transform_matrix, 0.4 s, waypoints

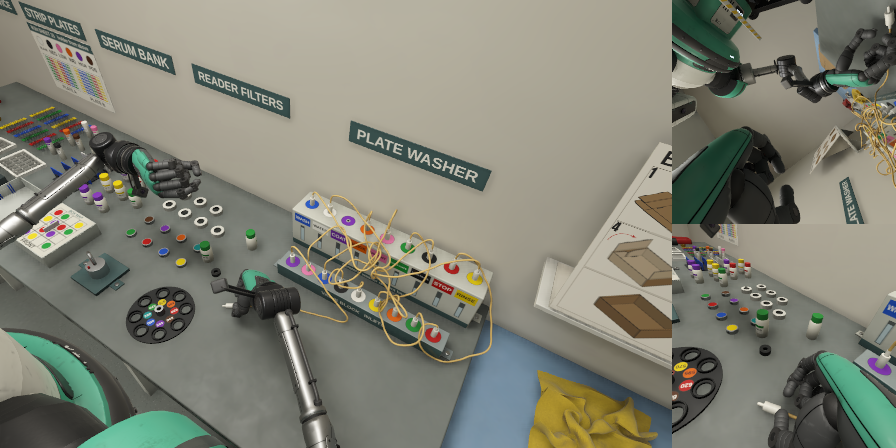R 397 88 17, -25 41 -87, 84 55 2, 7, tips 18 31 106, 18 63 108, 6 43 74, -10 40 66, -21 39 59. L 475 202 274, 64 -76 9, 76 65 -1, 6, tips 18 -32 107, 18 -62 108, 6 -43 74, -9 -40 66, -21 -39 60. Base. Camera 77 -306 754, 63 32 -70, 51 -86 7
right matrix: -0.486 0.837 -0.252 0.397 0.727 0.547 0.414 0.088 0.484 0.018 -0.875 0.017; gripper: 0.007; thumb: 0.018 0.031 0.106; index: 0.018 0.063 0.108; middle: 0.006 0.043 0.074; ring: -0.010 0.040 0.066; little: -0.021 0.039 0.059
left matrix: 0.056 0.764 0.643 0.475 -0.076 0.645 -0.760 0.202 -0.996 -0.006 0.094 0.274; gripper: 0.006; thumb: 0.018 -0.032 0.107; index: 0.018 -0.062 0.108; middle: 0.006 -0.043 0.074; ring: -0.009 -0.040 0.066; little: -0.021 -0.039 0.060
base: 0.000 0.000 0.000

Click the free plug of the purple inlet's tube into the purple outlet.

right matrix: -0.475 0.841 -0.257 0.396 0.735 0.540 0.410 0.084 0.484 0.006 -0.875 0.007; thumb: 0.017 0.031 0.107; index: 0.018 0.062 0.107
left middle: 0.006 -0.043 0.075; ring: -0.010 -0.040 0.065
